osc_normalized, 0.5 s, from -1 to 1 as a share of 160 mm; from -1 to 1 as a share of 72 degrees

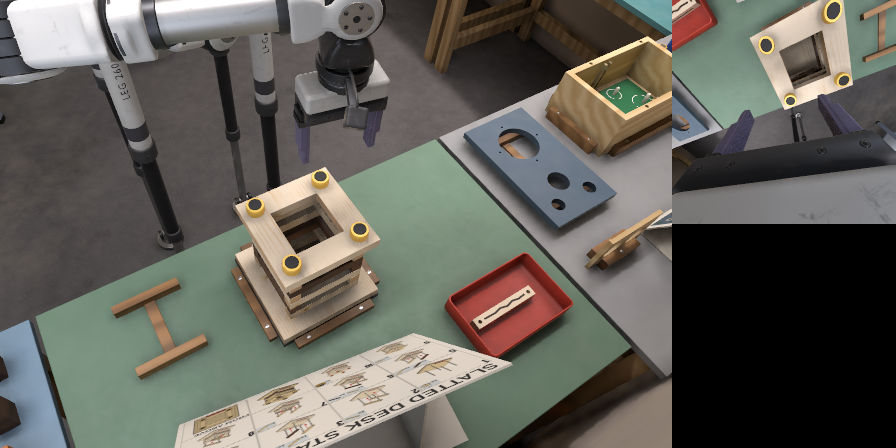R 584 47 319, 0 0 -100, -18 -98 0, 90. Base. Camera 980 -242 841, -45 34 -83, 53 84 6

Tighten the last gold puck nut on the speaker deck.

done
